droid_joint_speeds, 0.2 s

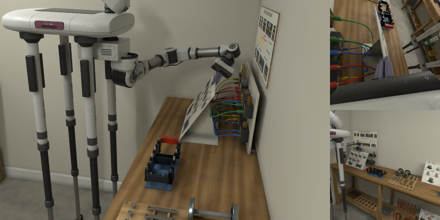R joints -66 97 81 78 36 109 51, 686 116 259, -38 -64 -67, -87 -1 50, 3. Torso joints 690. Base. Camera 686 -1455 717, -15 92 -37, 98 18 4

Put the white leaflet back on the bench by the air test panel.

[0.00, 0.03, -0.03, -0.06, -0.01, 0.06, 0.01, 1.00, 0.000, 0.000, 0.000, 0.00]
